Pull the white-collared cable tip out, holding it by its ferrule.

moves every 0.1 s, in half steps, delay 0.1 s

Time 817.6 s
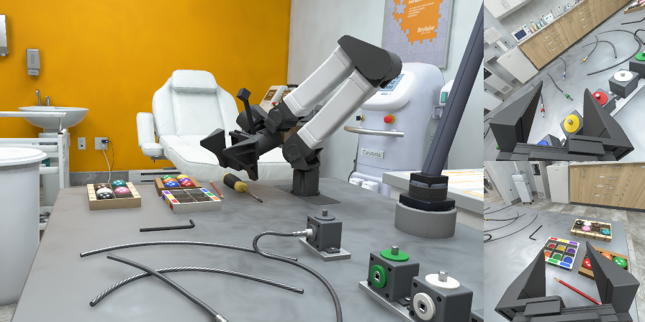C509 R485529474429528435429478567075 L554531317402518509519564574075

hold
R504500493506494499500
R509500482511486498497
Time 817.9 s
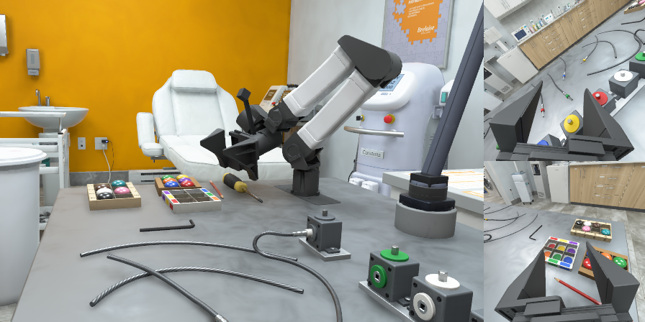C509 R485530474430528435429478567075 L554531317402518509519564574075

R515496467522474500500
R521494454531462501496
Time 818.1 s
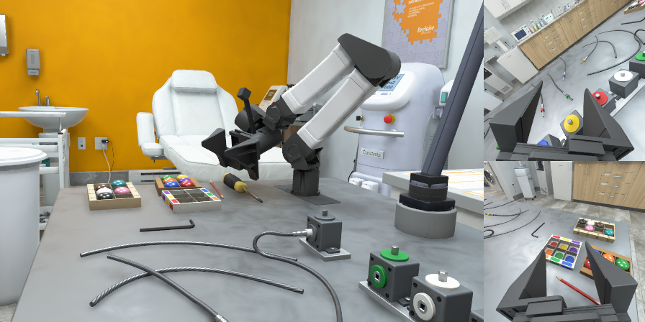C509 R486530471434532432425476562072 L554531317402518509519564574075

R527496446536452500500
R532498442539448502493
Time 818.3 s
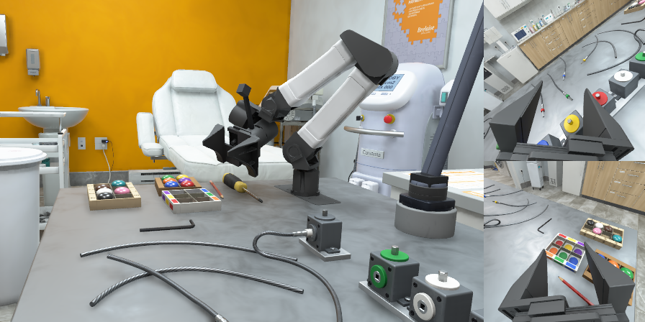C509 R489530466443540428418469548068 L554531317402518509519564574075

R536498435542446506500
R537496431539444510492
